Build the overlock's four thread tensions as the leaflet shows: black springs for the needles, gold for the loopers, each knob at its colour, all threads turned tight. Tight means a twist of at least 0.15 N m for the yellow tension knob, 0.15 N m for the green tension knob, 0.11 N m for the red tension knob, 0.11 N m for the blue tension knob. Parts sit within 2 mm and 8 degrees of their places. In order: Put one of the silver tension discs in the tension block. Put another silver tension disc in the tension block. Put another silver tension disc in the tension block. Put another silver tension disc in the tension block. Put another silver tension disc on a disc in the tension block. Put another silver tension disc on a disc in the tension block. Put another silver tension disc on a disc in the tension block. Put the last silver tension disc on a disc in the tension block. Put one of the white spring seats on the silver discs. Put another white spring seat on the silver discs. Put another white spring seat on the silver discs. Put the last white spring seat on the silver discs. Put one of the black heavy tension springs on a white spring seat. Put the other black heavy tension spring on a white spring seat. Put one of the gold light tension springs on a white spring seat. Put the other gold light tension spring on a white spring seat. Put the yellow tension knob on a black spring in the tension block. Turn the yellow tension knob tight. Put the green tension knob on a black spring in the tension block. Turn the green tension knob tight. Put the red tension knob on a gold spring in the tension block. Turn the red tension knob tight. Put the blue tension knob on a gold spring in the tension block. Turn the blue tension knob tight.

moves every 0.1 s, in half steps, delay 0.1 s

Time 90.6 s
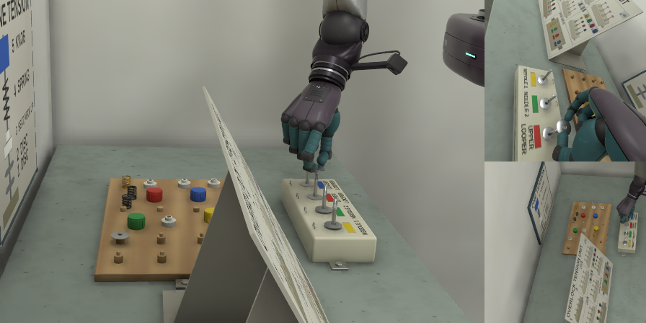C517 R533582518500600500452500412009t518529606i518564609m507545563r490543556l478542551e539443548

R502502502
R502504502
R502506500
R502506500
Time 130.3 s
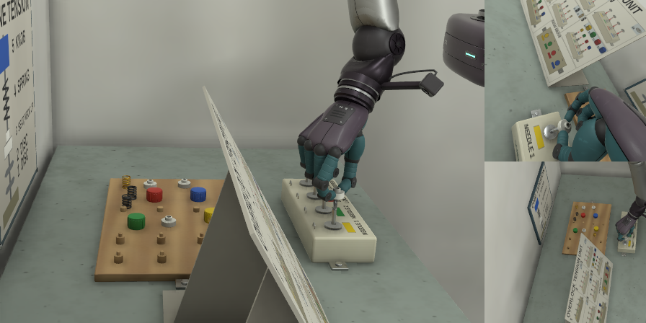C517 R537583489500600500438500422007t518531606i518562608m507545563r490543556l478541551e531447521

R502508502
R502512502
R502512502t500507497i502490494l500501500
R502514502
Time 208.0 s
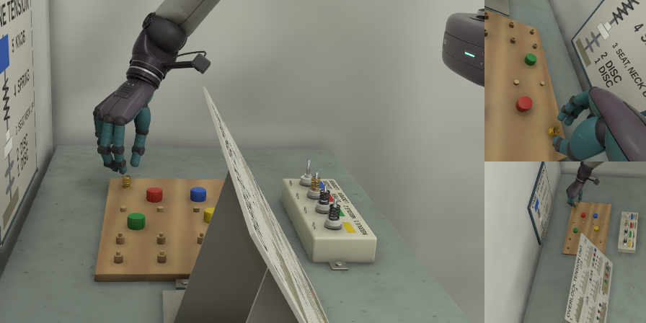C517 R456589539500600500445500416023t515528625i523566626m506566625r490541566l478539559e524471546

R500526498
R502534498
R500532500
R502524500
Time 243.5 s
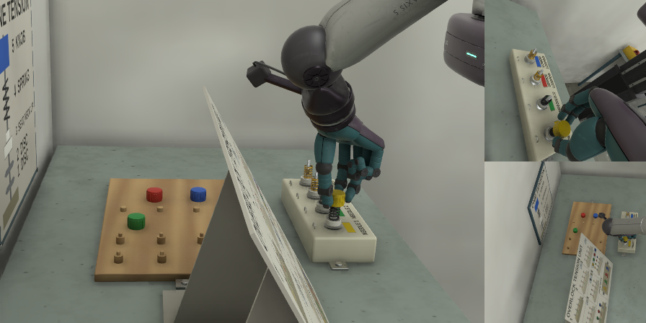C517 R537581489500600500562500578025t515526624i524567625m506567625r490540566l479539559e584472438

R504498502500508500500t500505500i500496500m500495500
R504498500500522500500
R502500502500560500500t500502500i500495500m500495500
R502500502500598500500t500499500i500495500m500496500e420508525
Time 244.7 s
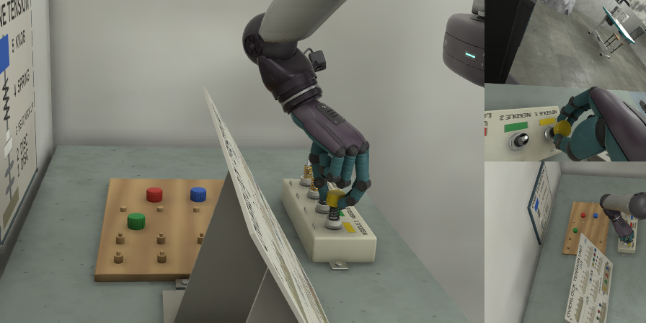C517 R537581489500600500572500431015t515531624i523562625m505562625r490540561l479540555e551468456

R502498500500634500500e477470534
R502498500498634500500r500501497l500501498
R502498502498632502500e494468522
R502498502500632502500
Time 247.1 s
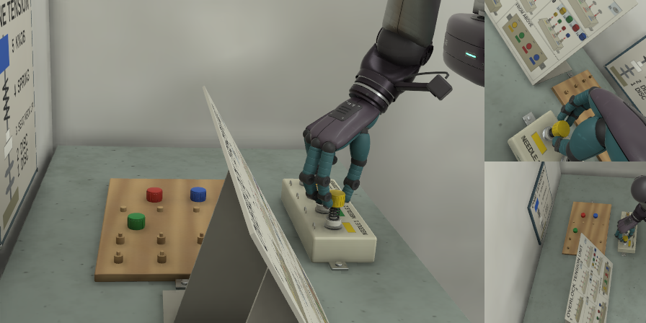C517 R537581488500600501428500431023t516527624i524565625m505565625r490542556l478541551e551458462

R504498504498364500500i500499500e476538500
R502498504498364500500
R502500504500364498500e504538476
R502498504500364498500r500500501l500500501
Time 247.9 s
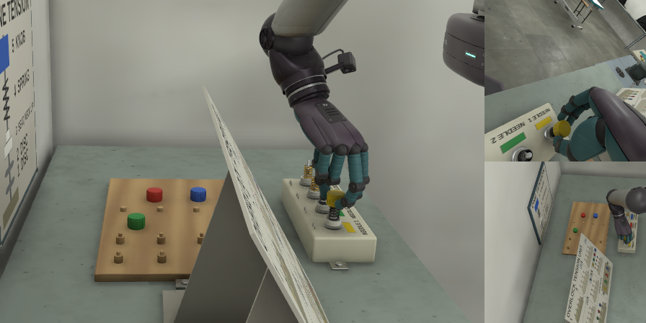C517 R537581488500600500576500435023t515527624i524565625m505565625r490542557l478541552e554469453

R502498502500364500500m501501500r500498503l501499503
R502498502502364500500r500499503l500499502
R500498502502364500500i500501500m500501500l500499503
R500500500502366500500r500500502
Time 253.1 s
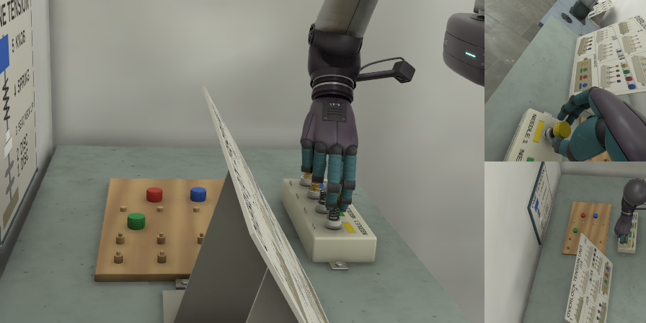C517 R537581488500600500513500401025t515526624i524566625m506566625r490542559l478541553e548464461

R502500504500364500500i500501500l500500502
R502500502500364500500r500500502l501498503e538534453
R500500502500364500500m501500500r500500502l501498503
R502500502500366500500r500500502l500500502
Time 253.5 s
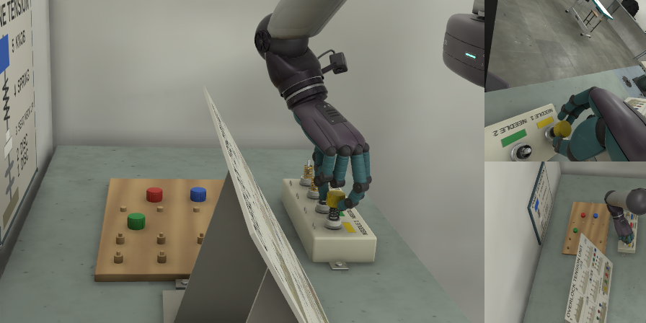C517 R538581489499600500576500435025t515527624i524567625m506566625r490542561l478540556e552468456

R500498502502366500500r500500502l500500502
R500498502502366500500m500501500r500500502e585520443
R500498500502364500500l501499502
R500500500500366500500r500499501l501500501
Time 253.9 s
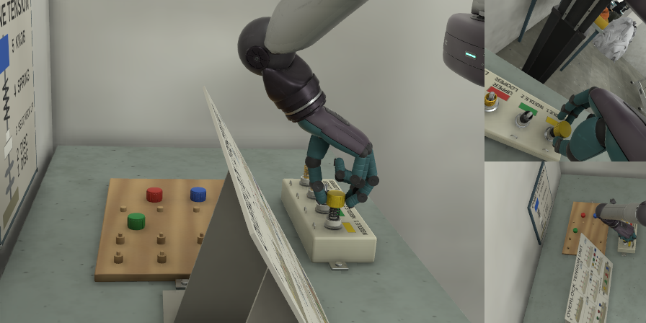C517 R537581489500600500599500513025t515527624i524567625m506567625r490542564l478539558e564472446

R502500500500366500500r500499501l501500501
R502500500500398500500
R502498498502442500500r500499501
hold
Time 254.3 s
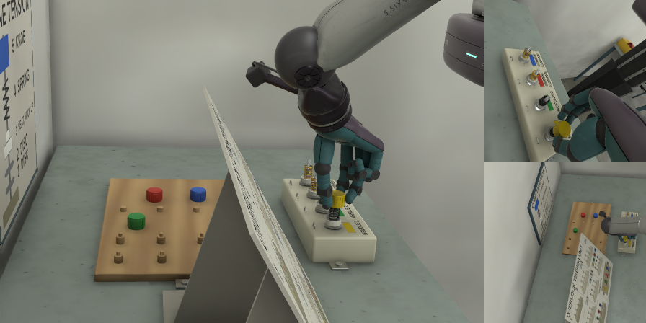C517 R537581489500600499565500576025t515527624i524567625m506567625r490541565l479539559e581472439

hold
R502500502
Rt500502500i500498500m500498500
R502500502500506500500t500505500i500495500m500496500
R502500502500516500500m500496500
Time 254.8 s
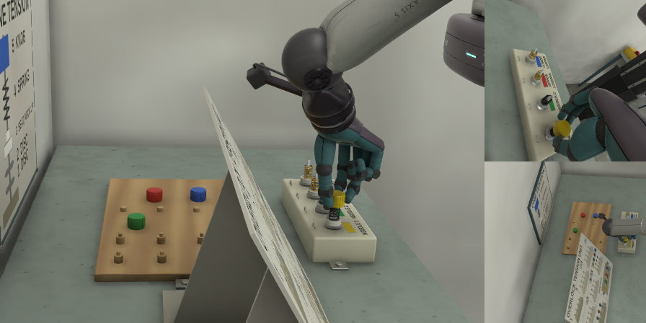C517 R537581488500600500562500578023t515528624i524566625m506566625r490540566l479539559e584473438

R502500502500548500500t500499500i500495500m500495500
R502500504500588502500i500496500m500495500e428508522
R500500502498618502500t501509498i499498499m500498499
R500500502498630500500t502518496i498494498m500495497r500500497l500500498
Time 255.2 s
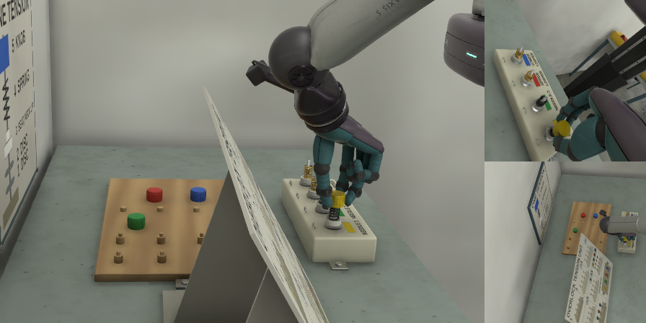C517 R538581489500600501586500552019t515527624i524561626m506562626r490540566l479539559e573473441

R500500500498634500500t503524492i498491496m499491495
R502500502498634500500i498489496m499489495r500500497l501500497e415488553
R504498502498634500500i498488496m499488495r500500497
R504498500498634500500t502518494i498489497m500490496l501501498
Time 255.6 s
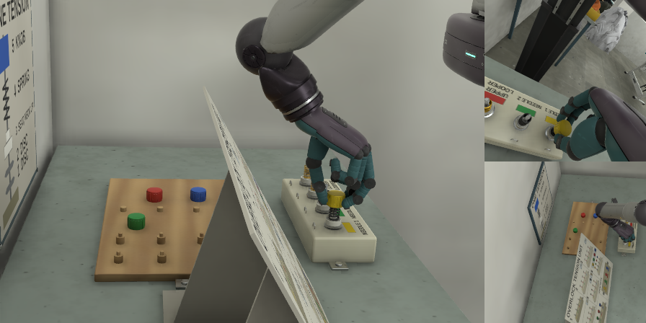C517 R537581489500600501596501472015t515531624i524561625m506562625r490540562l479539557e557471450

R502498500498634500500t502520494r500500497l500500498e448474550
R502498502498634500500t501515496i498493498m500493498l500500498
R502498502498632502500t501518494i498492497m500492497r500501497l500500498e468472541
R502500502500632502500t502520493i498490496m500491496l500501498
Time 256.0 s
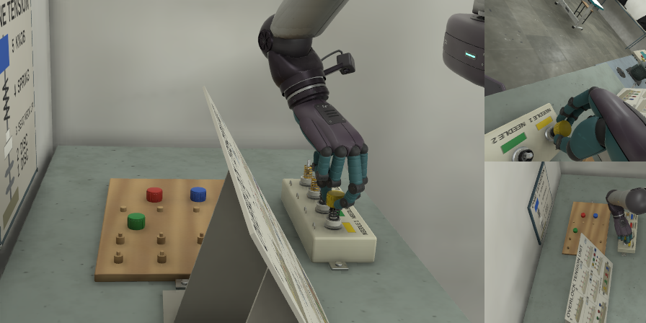C517 R538581489500600500543500410016t514530624i524561625m506562625r490540559l479540554e549466459

R500500502500634502500t503522492i498489496m500490495r500501498l500501498e492468523
R500498502500634500500t503523492r500501498
R500498502500634500500m499490496l500501499e518468502
R500498502500632502500r500501499
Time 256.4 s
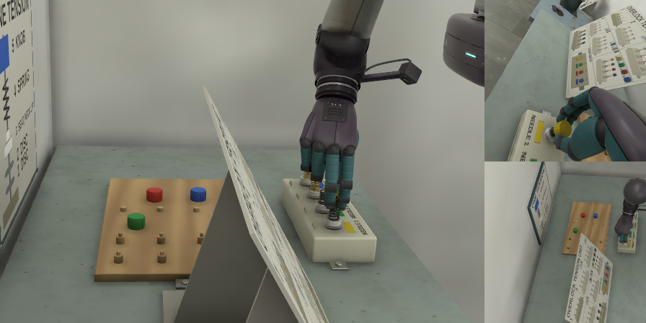C517 R537581488501600500463500407015t514531624i524560625m506562625r490542557l478541552e548460463

R500498502500632502500e550466474
R500498504502630502500
R500498504502628502500
R500498504502624502500e600458458
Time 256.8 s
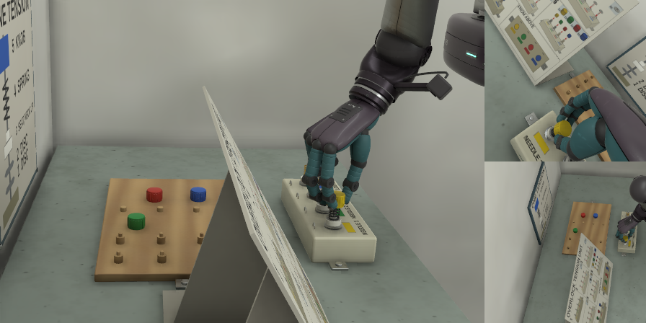C517 R537581488500600500411500455015t515531624i524560625m505561625r490542556l478541551e555455459

R502498504500604502500
R504498502500564500500
hold
Rt500520494i498490497m500492497r499501500
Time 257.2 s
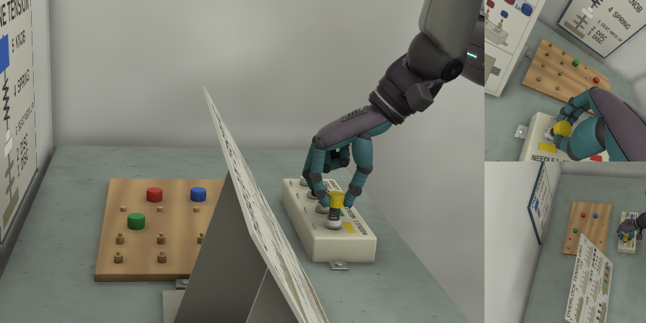C517 R537581488500600500402500519015t515531624i524561625m505561625r490542556l478541551e570449454

Rt500521493i498489496m500491496
Rt500522492i498488496
R500500504500496500500t500512496i499493498m500494498
R500500504500488500500t500501500i500499500m500499500
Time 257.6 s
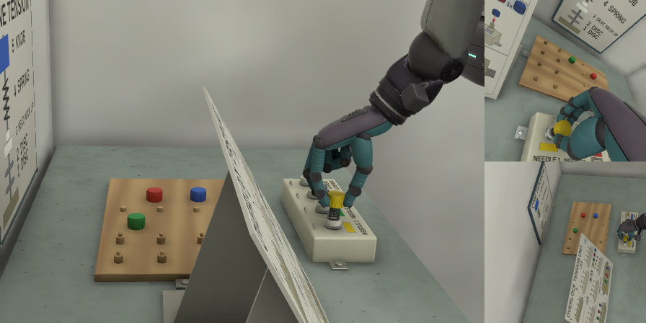C517 R538581488500600500402500520015t515532624i524561625m505562625r490543556l478541551e570449454

R500500504500466502500t500498500i500502500m500502500
R500500504502430502500t500496500i499504500m500504500e442524519
R500500502500398500500i499504500m500504500e421536529
R502500500500378500500
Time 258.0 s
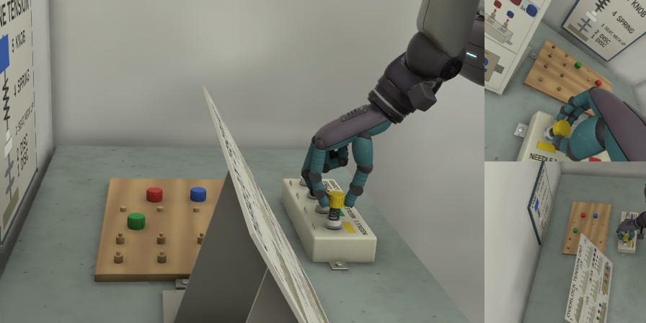C517 R537581489499600501400499494022t516527625i524564625m505565625r490543556l478541551e562452457

R504500500498370498500
R506500501498366498500i500501500r500499500e431542534
R504498500496364498500r500500502l501499504
R506498503496364498500m501501500r500498506l500499503e465540509
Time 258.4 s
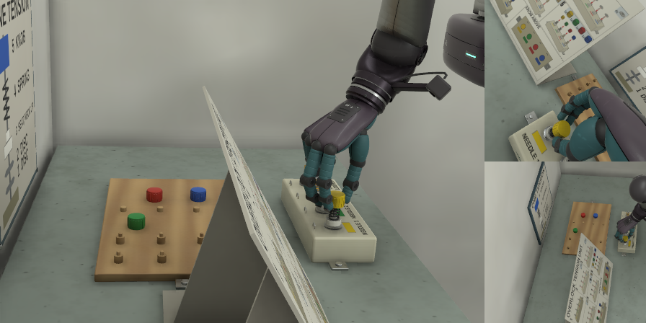C517 R537582489500600501426501433025t516526624i524566626m505566625r490543556l478541551e552457461

R504498504498364498500
R504498504498362500500r500499504l500500502e495540484
R504498504498362500500r500499503l500500503
R506498505500362498500r500500502l500500502e521538464
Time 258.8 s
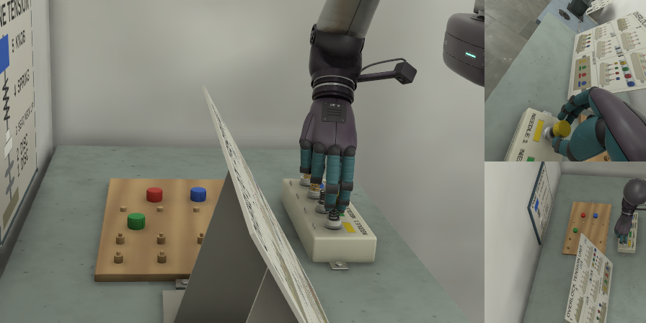C517 R537581488499600500511500401026t515526625i524567626m506567625r490541563l478540555e548465460

R504498504500364498500r500500502l500500502
R504498504500364498500r500500502
R502498502500364498500l501500501e553530448
R502498502500364498500l501500501
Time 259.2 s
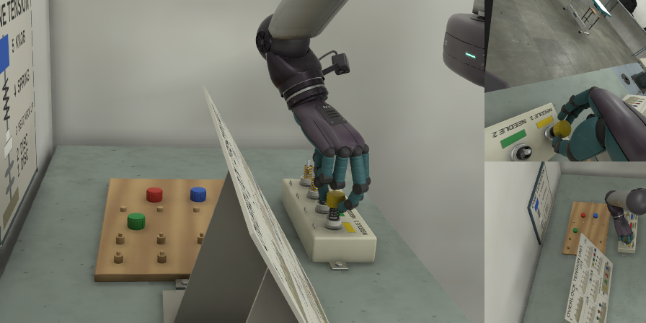C517 R537581489499600500581500441026t515526624i524567626m506567625r490540565l478540558e555470452

R502498502502364500500
R502498502502364500500l500499501e591516444
R502498502502364500500
R502498502502364498500
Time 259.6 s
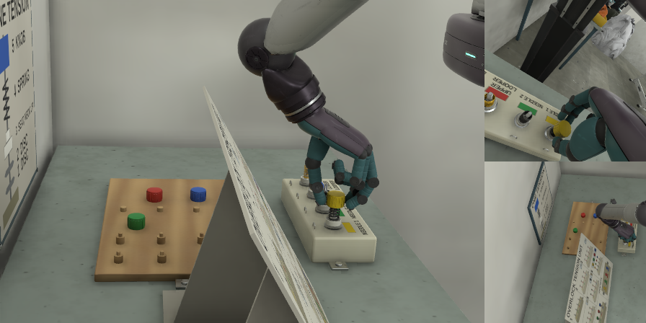C517 R537581489499600500598501521026t515526624i524567626m506567625r490540566l478540559e570473443

R502498502502376498500e608506459
R502498502500416498500
hold
R500500504500488500500
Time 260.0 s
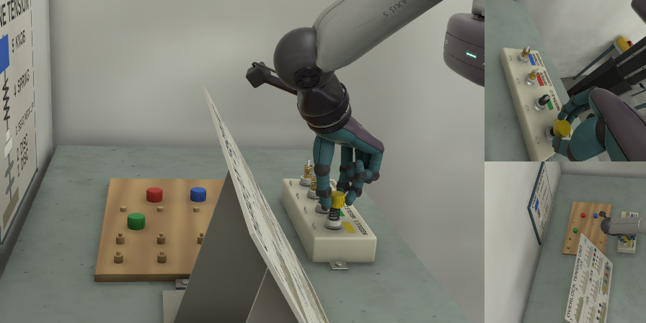C517 R538581488500600500566500575026t515526624i524567626m506567625r490540566l478539559e583473438

hold
hold
R504498500502508500500t500505500i500494500m500495500
R504498500500522500500
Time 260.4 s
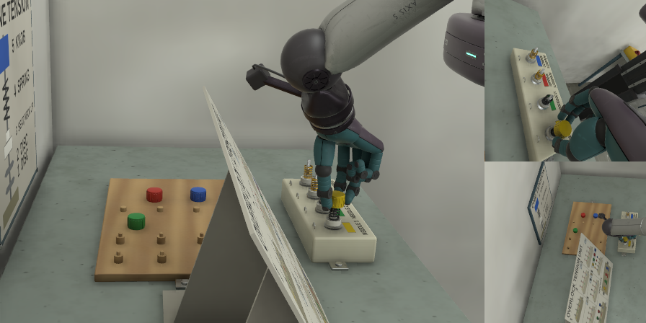C517 R537581489500600500562500578026t515526624i524567626m506567625r490540566l478539559e584473438

R502500502500560500500t499505500i500494500m500494500
R502500504500598500500t500504499i500498499m500498499
R500500504500624500500t501511497i499495498m500496498r500500498l501500499
R500500502500632500500t503519494i498492497m499493496r500500497l501501497e400496548
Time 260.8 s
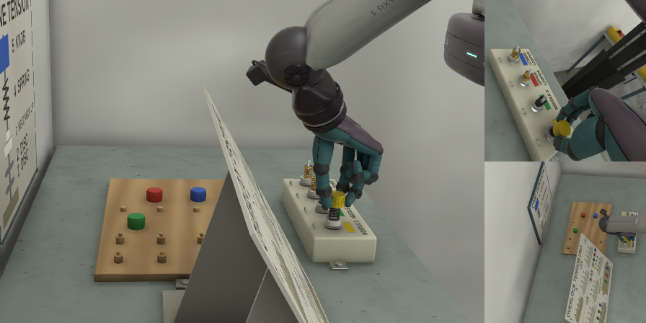C517 R537581489500600500588500547018t514529625i524562626m506563625r490540566l478539559e571473442

R502498502498634500500t504523492i498490497m499490496
R502498502498634500500i498490496m499490495r500500497l501500498
R502498502498636500500t505522492i498489496m500489496r500500497l500500498e429482552
R502498502498636500500l500500498
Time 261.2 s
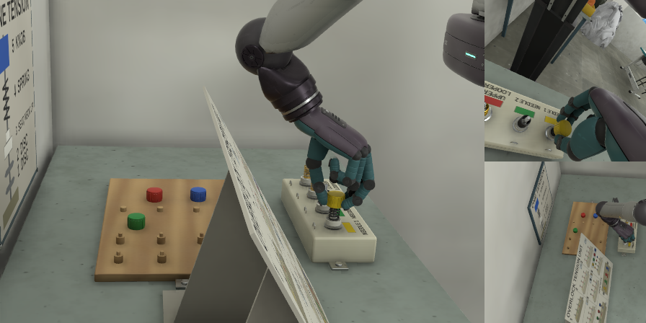C517 R537582489500600500594500467015t514531624i524561625m505562625r490540562l479540556e556471451

R504498502500636502500i498488496r500500497l500500498
R504498502500634502500l500501498e462468547
R502496502500634502500r500501497l500501498
R502498502498634500500e481468532
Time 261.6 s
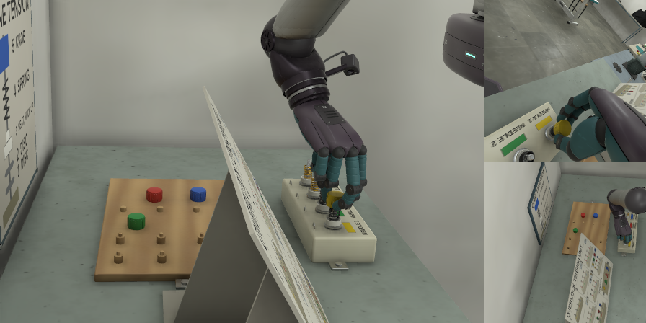C517 R537582489500600500538500408015t515531624i524561625m506562625r490540559l478541553e548466459

R502498502498636500500r500501498l500501498
R502498502500634500500e507466513
R504496500500634502500
R504496502502634502500m500491496r500502499e542464482
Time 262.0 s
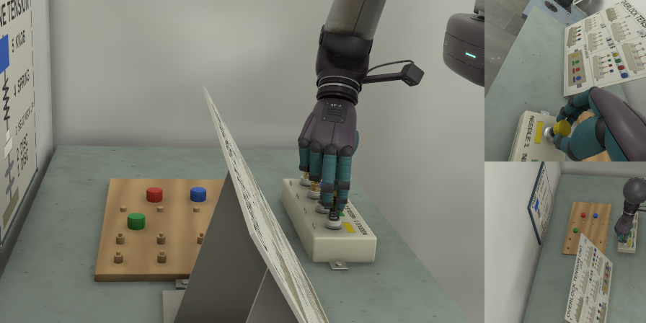C517 R537582489501600500457500410015t515530624i524561625m506561625r490541557l478542551e548460463

R502496502500632502500
R502496502500628500500e578458461
R502496502500626500500
R502496502502624500500
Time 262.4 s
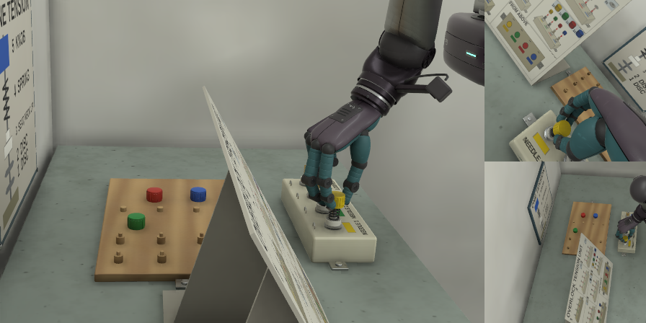C517 R537582489500600500405500469015t516530624i524561625m507561625r490543556l478542551e559453457

R504496500500594500500
R504498500500552500500
Ri498490496
Rt503516495i498492497m499494497
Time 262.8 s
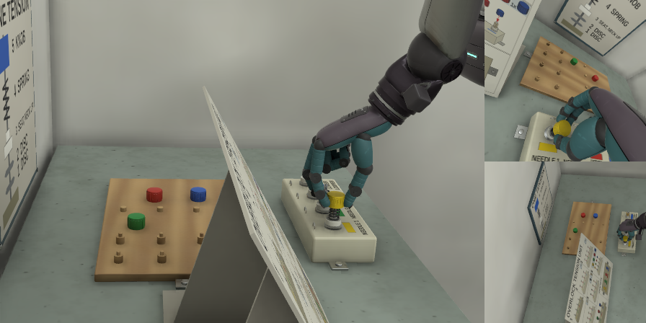C517 R537582489500600499402500520015t515531624i524561625m507562625r490543556l478542551e570449454

Rt504517495m499493497
Rt504519494i498491497m500492497
Rt504521493i498489497
R502496502t504523492i498488496m500490496
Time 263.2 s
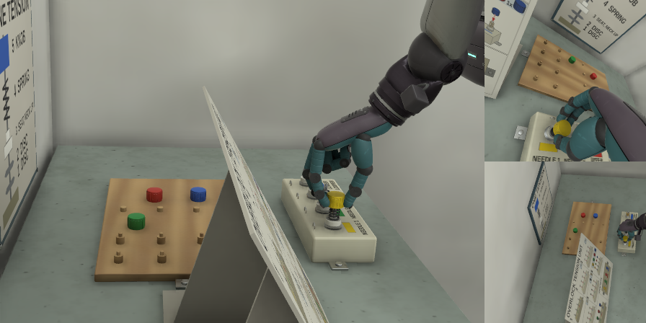C517 R537582489500600500402500520016t515531624i524561625m507562625r490543556l478542551e570449453

Rt504519494i498490497m499492497
R500496502t503516495i498492497m499493497
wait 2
R500496502500492500500t502511497i499494498m500496498
R500496502500480500500t501503500i500499500m500499500
